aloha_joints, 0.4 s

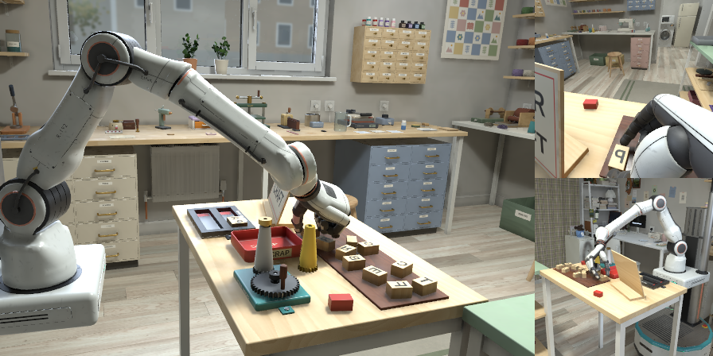R joints 19 26 99 48 56 -68, 700 -6 36, -5 58 -82, 100 7 -1, 25, tips 21 34 176, 22 100 178, 9 62 105, -14 57 94, -31 56 84. Torso joints 346. Camera 283 -1052 435, 26 93 -24, 96 -26 3
[0.335, 0.449, 1.722, 0.846, 0.971, -1.184, 0.18, 0.021, 0.034, 0.176, 0.022, 0.100, 0.178, 0.009, 0.062, 0.105, -0.014, 0.057, 0.094, -0.031, 0.056, 0.084, 0.346]

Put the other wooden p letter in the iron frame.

[0.336, 0.452, 1.719, 0.846, 0.972, -1.184, 0.03, 0.023, 0.062, 0.169, 0.025, 0.070, 0.170, 0.009, 0.062, 0.099, -0.014, 0.057, 0.088, -0.029, 0.057, 0.079, 0.346]
